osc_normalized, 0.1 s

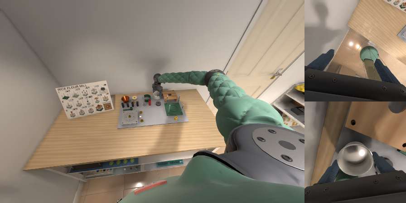R 887 -467 63, 0 0 -100, -95 -31 0, 87. L 589 557 633, 0 0 -100, 0 -100 0, 110. Base. Head -26 45. Camera 138 -35 811, 63 -31 -71, -44 -90 0

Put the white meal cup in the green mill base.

[-0.003, 0.000, 0.071, 0.000, 0.000, 0.000, -0.40, 0.000, 0.000, 0.000, 0.000, 0.000, 0.000, -1.00, 0.000, 0.000, 0.000, 0.000, 0.000]
